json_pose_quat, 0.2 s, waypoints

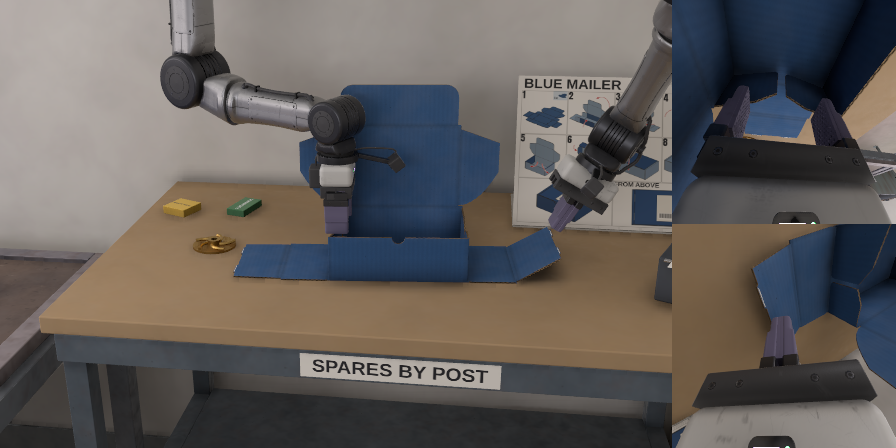R 128 -406 87, -19 46 -87, -33 81 50, 0. L -10 -61 87, 0 -1 -100, -93 -37 1, 77. Base. Camera -1282 -699 622, 83 42 -36, 45 -89 -1
{"right": {"position": [0.128, -0.406, 0.087], "rotation": [0.053, 0.186, -0.949, -0.251], "gripper": 0.000}, "left": {"position": [-0.010, -0.061, 0.087], "rotation": [0.004, 0.828, -0.560, 0.001], "gripper": 0.077}, "base": [0.000, 0.000, 0.000]}

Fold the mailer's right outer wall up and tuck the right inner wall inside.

{"right": {"position": [0.141, -0.439, 0.066], "rotation": [0.066, 0.182, -0.926, -0.325]}, "left": {"position": [-0.008, -0.055, 0.076], "rotation": [0.001, 0.829, -0.560, -0.002], "gripper": 0.078}}
